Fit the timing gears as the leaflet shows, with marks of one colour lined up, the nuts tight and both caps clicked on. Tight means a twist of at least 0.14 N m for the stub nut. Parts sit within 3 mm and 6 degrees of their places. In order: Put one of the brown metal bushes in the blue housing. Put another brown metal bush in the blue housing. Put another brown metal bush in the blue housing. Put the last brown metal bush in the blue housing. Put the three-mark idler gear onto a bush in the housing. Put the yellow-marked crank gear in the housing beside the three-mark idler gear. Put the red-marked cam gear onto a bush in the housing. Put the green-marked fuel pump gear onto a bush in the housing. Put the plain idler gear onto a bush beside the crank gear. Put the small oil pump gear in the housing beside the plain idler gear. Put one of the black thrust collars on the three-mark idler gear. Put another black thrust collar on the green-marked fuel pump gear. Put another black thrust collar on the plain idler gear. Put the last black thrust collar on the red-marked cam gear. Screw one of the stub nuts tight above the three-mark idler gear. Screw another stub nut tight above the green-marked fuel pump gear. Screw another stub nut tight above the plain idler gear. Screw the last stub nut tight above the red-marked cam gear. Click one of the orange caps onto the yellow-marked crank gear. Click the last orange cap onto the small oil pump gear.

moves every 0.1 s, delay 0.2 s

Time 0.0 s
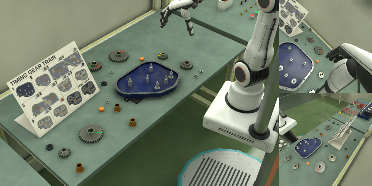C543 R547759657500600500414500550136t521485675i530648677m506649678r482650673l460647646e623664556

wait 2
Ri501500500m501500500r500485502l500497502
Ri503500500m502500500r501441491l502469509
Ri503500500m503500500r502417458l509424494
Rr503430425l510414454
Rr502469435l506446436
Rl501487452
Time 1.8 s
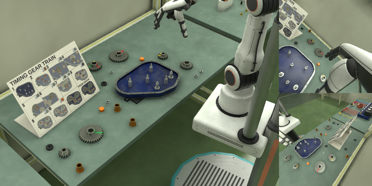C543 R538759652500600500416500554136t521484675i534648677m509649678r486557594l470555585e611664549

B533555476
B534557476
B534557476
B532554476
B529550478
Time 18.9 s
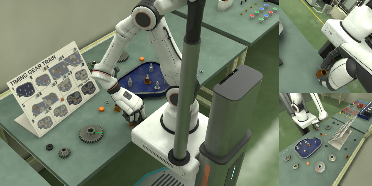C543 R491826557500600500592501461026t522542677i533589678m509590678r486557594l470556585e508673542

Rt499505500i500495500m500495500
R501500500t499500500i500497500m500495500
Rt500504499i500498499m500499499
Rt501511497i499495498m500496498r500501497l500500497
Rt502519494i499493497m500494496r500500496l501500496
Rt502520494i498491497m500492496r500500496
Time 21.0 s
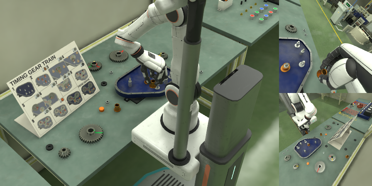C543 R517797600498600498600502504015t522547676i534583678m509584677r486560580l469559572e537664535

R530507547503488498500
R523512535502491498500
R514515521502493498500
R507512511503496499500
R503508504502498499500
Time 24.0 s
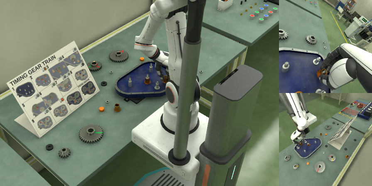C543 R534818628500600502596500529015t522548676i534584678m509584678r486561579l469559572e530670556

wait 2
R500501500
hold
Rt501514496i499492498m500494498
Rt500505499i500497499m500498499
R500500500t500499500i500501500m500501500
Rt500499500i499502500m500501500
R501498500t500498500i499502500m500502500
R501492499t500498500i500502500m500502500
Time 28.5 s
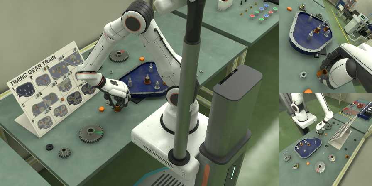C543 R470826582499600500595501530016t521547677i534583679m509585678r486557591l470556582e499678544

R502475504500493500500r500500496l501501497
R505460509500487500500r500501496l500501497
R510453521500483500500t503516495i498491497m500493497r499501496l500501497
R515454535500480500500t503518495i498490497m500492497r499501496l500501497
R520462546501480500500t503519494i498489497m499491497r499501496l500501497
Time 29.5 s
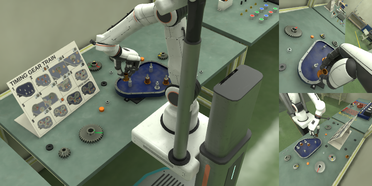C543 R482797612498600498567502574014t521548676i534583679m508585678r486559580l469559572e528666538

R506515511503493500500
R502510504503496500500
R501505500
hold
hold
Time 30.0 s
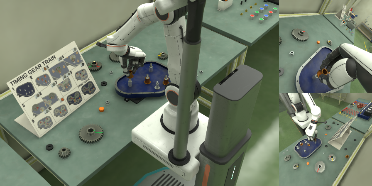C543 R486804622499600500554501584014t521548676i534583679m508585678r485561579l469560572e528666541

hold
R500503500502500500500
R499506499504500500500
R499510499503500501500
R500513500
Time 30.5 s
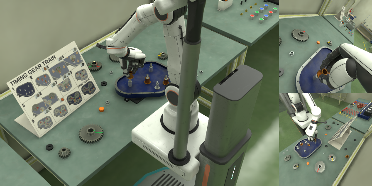C543 R486805622499600502554498584014t521548676i534583679m508585678r485561579l469560572e527667542

R501513500
R501510500
R501507499
R501506499
R500509500
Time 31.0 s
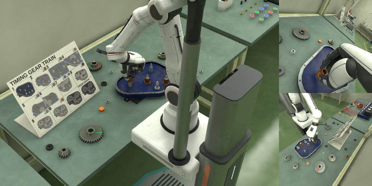C543 R485811622498600504554498584014t521548676i534583679m508585678r485561579l469560572e523668545

R500513500
R500514500
R501512500t504519494i497488495
R501509500
R500506500
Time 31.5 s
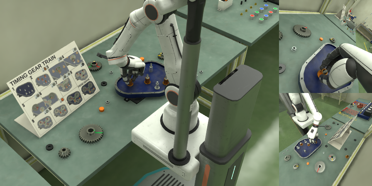C543 R485817622499600504554498584014t521548676i534582679m508585678r485561579l469560572e519670549

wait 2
R500501500t502514496i498491497m500494497
R500500500t501505499i499497499m500498499
Rt500499500i500501500m500501500
Rt500499500i500501500m500501500
Rt500498500i500502500m500502500
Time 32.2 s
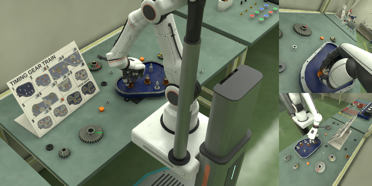C543 R485820622498600504554497584015t521547677i534583678m508585677r485561579l469560572e517671550

Rt500498500i500502500m500502500
Rt501495500i500507500m500506500r500499502l500499502
Rt501490500i500512500m500512500
Rt500492500m501509500r500497508l501497507
Rr500498506l501498504
Rm501500500r501496506l501498508
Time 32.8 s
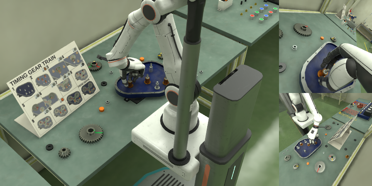C543 R485821622498600504554498584035t522538677i534594678m508596678r485560581l468558574e517671550

Rr501498505
Rl501499505
R501499500r500500503
R501497500r499501502l501500502
R501492499r499501502
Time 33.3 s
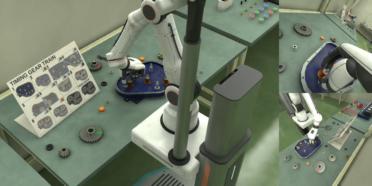C543 R485821622498600504554498584040t521535677i534597678m509597678r486556591l469556583e517671550

R499485501500498500500
R489476511499487498500r500501501
R477471522499475497500
R467475531499468497500
R462483536499465497500
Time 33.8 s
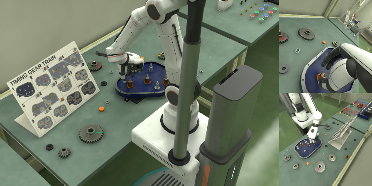C543 R482812625500600503541497591041t521535677i534597678m509597678r486557593l470556585e521669547

R459488539499464496500
R460490537500465497500
R465492531501470498500
R471493524502476499500
R474494519502479500500
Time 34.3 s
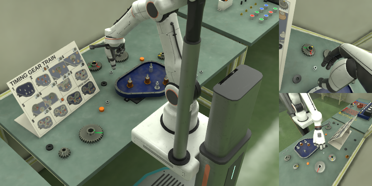C543 R461805645506600502477499597041t521535677i534597678m509597678r486557594l470556585e521671553

R478495515501482500500
R480496514501485500500
R482496512501486501500
R484497509501488501500
R485497508501489500500
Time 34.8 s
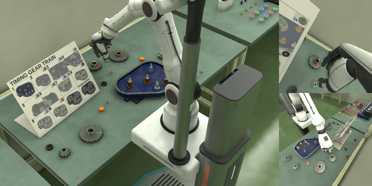C543 R449803653508599506446499584041t521535677i534597678m509597678r486557594l470556585e517675560

R485499507501489500500
R484499507501488500500
R482499506501488500500
R480499506501487500500
R477499506501485500500
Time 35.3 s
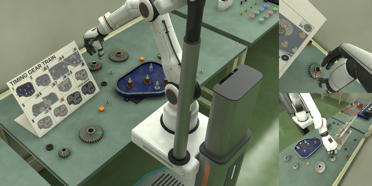C543 R439802659508599511427499568041t521535677i534597678m509597678r486557594l470556585e514678565

R472498506501482500500
R467499505501479500500
R462501505501475501500
R456504504502471501500
R453508504503470501500
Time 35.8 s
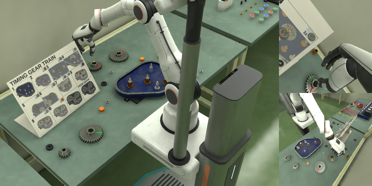C543 R424801663507598516408500540041t521535677i534597678m509597678r486557594l470556585e508685572

R455514504503470501500
R460518504502471501500
R467521504502474502500
R471523503502476503500
R478523502501480502500
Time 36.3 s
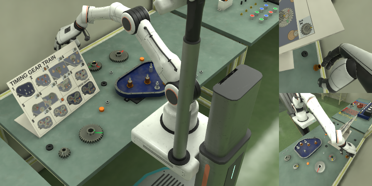C543 R399808666498597523401501485041t521535677i534597678m509597678r486557594l470556585e496706585

R484520501500485502500
R491514500500490502500
R496508500501494502500
R498503500500497501500
R500501499
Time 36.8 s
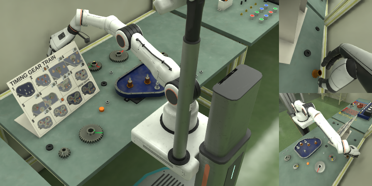C543 R389818668489597523410501456041t521535677i534597678m509597678r486557594l470556585e489732593

hold
hold
hold
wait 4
R501506498t500506500i500494500m500495501
R501513498m500495501
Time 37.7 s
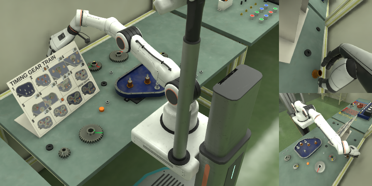C543 R389819668488597523411500454041t521535677i534597678m509597678r486557594l470556585e489735594

R501516498t500506500i500493500m500495500
R501512499t500505500i500493500m500494500
R501506499t500505500i500493500m500494500
Rt500505500i500493500m500494500
Rt500505499i500493499m500494499
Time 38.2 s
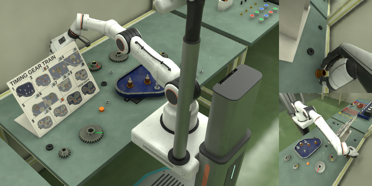C543 R389825667488597523411500454026t521543677i534589679m509591678r486557594l470556585e488738594

Rt500501499i499498499m500498499
Rt501508498i499496499m500496498r500500499l500500498
Rt501515496i498494498m499494497r500500496l500500496
Rt502521494i498491497m499491496l501500496
Rt502519494r500500496l501501496
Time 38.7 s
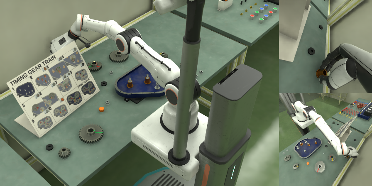C543 R389826667488597523411500454018t521545677i534583678m509586678r486557593l470556585e488738594

Rt502519494i498490496m500490496r500500496l501501496
R501496500r500501496
R503491500501501500500i498490497r500501496l500501497
R512482499501503500500r500501496l500501497
R523473499500506501500
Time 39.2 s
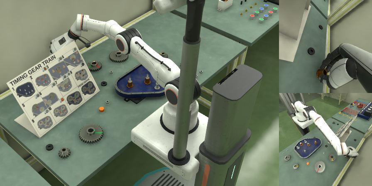C543 R389825667488597523411500454015t521547676i534582678m509585678r486557587l470557578e488738594

R535469501500508500500r500501496l500501497
R543471502500509500500
R549473504499509500500
R555476507499510499500r499502499l500501499
R558479509499511499500
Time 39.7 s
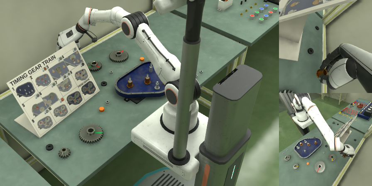C543 R401814668490596525407500464015t521547676i534582678m509585678r486558582l469558574e497712590

R560482509499511499500
R559485507499511499500r500502499
R560487505499511498500
R560488500499511498500
R561490496500511499500
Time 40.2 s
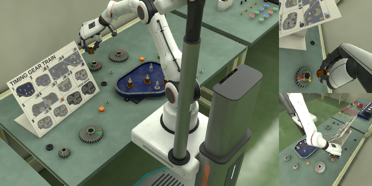C543 R435802673495596526401498485015t521547676i534582678m509585678r486560580l469560573e514692584

R561492492500511499500
R561494488499511498500
R559496484499511498500
R558498481499511499500
R558499479499511499500
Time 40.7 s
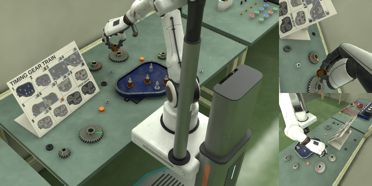C543 R469797670500596527400499507015t521547676i534582678m509585678r486561580l469560573e529678573

R557501478499511498500
R556504477499511498500
R554507478499511499500
R545511482499509499500
R530514488499506498500
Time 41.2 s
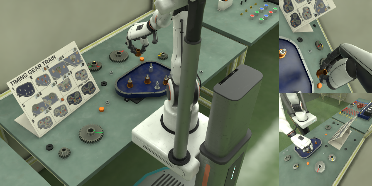C543 R501797659506596526404498528015t521547676i534582678m509585678r486561580l469560573e540669558

R516513494499504498500
R507510497
R503505499499501499500
hold
hold
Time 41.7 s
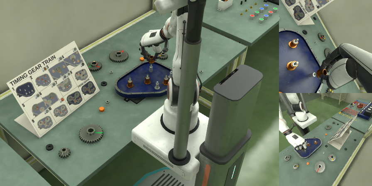C543 R516804653509597524408499538015t521547676i534582678m509585678r486561580l469560573e544668555

hold
hold
hold
R499499500
hold
hold
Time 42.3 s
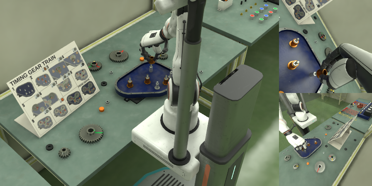C543 R516804653510597524408500539015t521547676i534582678m509585678r486561580l469560573e544668555

hold
R500502500498500502500
R500506500496500504500
R500511500
R500514499
R500512498t501518495
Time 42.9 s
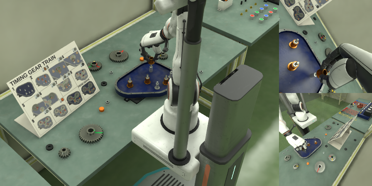C543 R516806653507598521408499539015t521547676i534582678m509585678r486561580l469560573e544669558

R500509499
R500507499
R500507499
R500509499
R500513499
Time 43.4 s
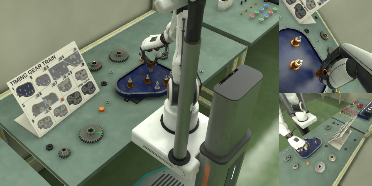C543 R516812653507598520408498539015t520547677i533582678m509585678r486561580l469560573e544671563

R500514499
R500513500
R500509500
R500505499
R500501499
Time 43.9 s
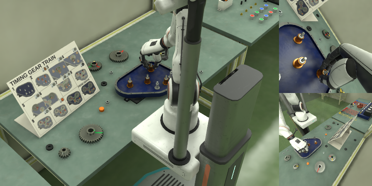C543 R516819653507598520408498539015t520547677i533582678m509585678r486561580l469560573e544674568

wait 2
Rt501510497i499496498m500495498
Rt501500500i500499500m500499500
R501499500t500499500i500501500m500501500
R501498499t500499500i500502500m500502500
R501493499t500498500i500502500m500502500
R499485500t500497500i500502500m500502500
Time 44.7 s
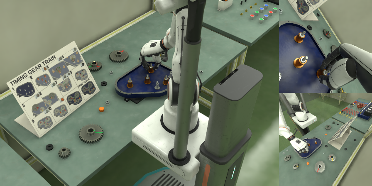C543 R516820653507598520408498539018t521545677i534583678m509586678r486561580l469560573e544674569

R492469501498500501500t500493500i500511500m500508500r500497504l501497503
R483458503497500501500t501488500i500516500m500513500r500498504l500498504
R468462507497500501500t501485500i500518500m500516500r500497509l501497508
R453475511496500501500t501490500m500510500r500500506l500499505
R444488513496500501500r500499504
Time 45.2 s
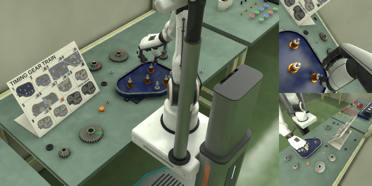C543 R512808654506598518408498539036t521538677i534594678m509595678r486559583l469557575e543671561

R442496513496500501500r500500503l501500502
R442501512497500502500l501500502
R441503513498500502500r500500503l501500502
R442506513498500502500r500500503l500500503
R442508512497500503500
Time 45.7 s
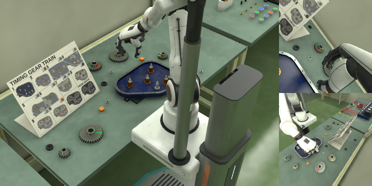C543 R486802659505599511408500539056t521528677i534605678m509605678r486558590l469556581e534674566

R443510512497500503500r500499502
R444512512498500503500
R447517511498500503500
R453521510498500503500
R466522508
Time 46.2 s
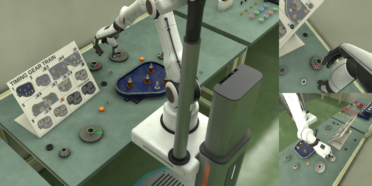C543 R451807667503600503408501539056t522528677i534605678m509605678r486557594l469556585e519685578

R481520505500500502500
R491514502
R497508501
R500503500501500502500
hold
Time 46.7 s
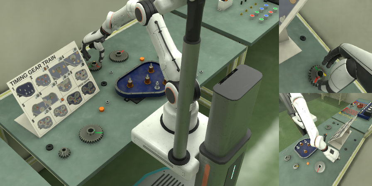C543 R434818670501600500408502539056t522528677i534605678m509605678r486557594l469556585e510697586

hold
hold
hold
hold
R501499499
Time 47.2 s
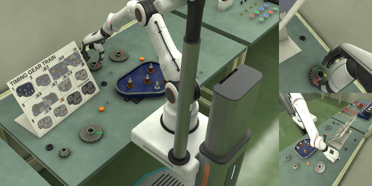C543 R434819670500600500408500539056t522528677i534605678m509605678r486557594l469556585e510697587

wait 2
R500506500t500503500i500496500m500496500
R500512500500501500500t500506500i500494500m500494500
R500515499i500494500m500494500
R500513499t500505500i500493500m500494500
R500508499t500504500i500493500m500494500
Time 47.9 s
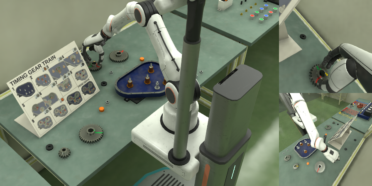C543 R434823670500600500408500539048t522532677i534601678m509601678r486557594l469556585e509698588

Rt500504500i500493500m500494500
Rt500505500i500493500m500494500
Rt500505500i500493500m500494500
Rt500506499i500498499m500499499
R502502499t500508498i499494498m500496498r500500499l501500499
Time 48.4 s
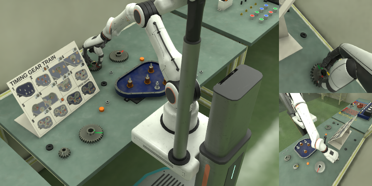C543 R434826670500600500408500540034t522537677i534592679m509593679r486557594l469556585e508700589

Rt501522494i498488496m499489495r500500496l501500497
Rt503534489i497481494m499482493l501501496
Rt503537487i497480493m499481492r500500496l501501496
Ri497479493r500500496l501501496
Rr500500496
R501500499r499501496l500501497
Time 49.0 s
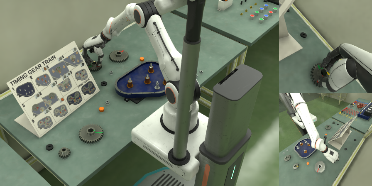C543 R434826670500600500408500540030t522540676i534590678m509591678r486557589l470557580e508700589

R501498499r499501496l500501497
R501495499
R502490499500501500500r500501496l500501497
R505476499500509500500
R508463499500518500500i496481494m499481492l500501497
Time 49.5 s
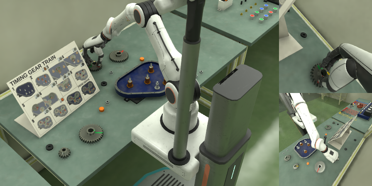C543 R434826670500600500408500540029t521540676i535590678m509591678r486557584l470558575e508700589

R513460498501521500500t505537487r500502498
R518466497501520500500
R520473496500518499500
R521479497500517499500i496480493r499502499
R521481497500516499500
